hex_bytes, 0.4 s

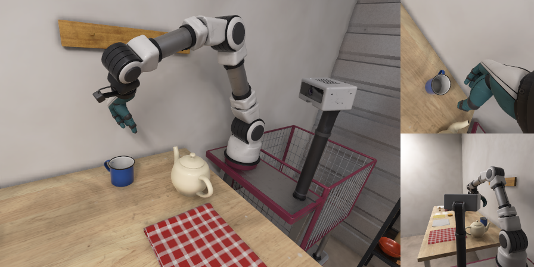R -203 283 633, 29 93 20, -71 7 70, 46, tips 15 11 125, 21 72 125, 4 72 125, -12 73 122. Camera 514, 4 41 91, 99 -11 0

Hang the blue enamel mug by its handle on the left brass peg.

B0E8CDAD48C2776B53B1E80282980080D7F47FD7F47FB7FD800800800
